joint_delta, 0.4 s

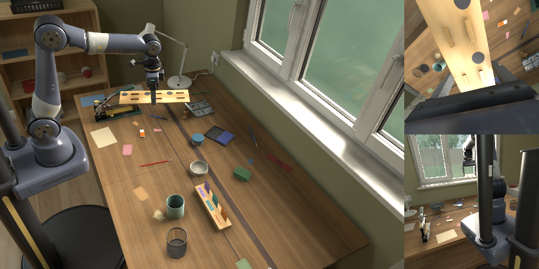R joints 15 22 77 -1 82 14, 480 -115 1175, -1 -1 -100, 49 87 -2, 91. Torso joints 577. Base. Camera -38 -1090 1929, 47 58 -66, 80 -59 5

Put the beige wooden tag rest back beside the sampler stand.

R500500499500501500490 B557415477
